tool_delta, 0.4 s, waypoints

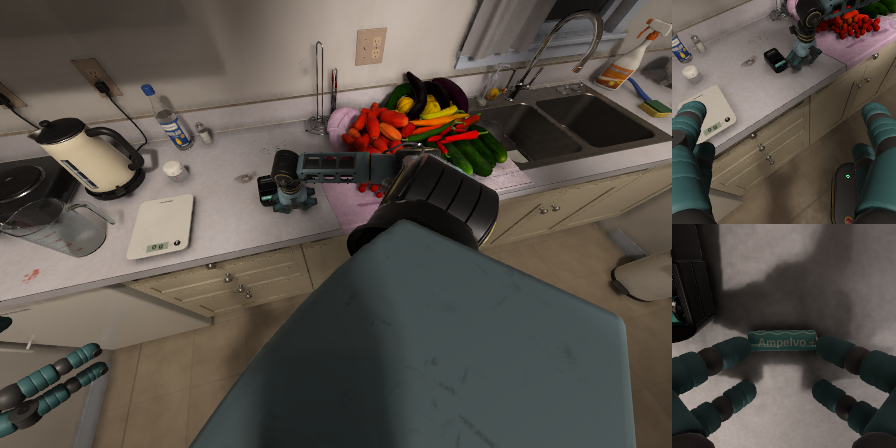R -134 610 459, -5 98 20, 97 0 24, 41, tips 19 -29 113, 19 28 113, -19 28 113, -19 -28 113. L -329 277 24, 23 51 83, 93 14 -34, 112, tips 19 66 131, 19 -66 131, -19 -66 131, -19 66 131. Camera 616, 0 84 54, 100 0 0

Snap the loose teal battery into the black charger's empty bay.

R497500508500500500501t500499500i500500500m500500500r500500500 L500500499
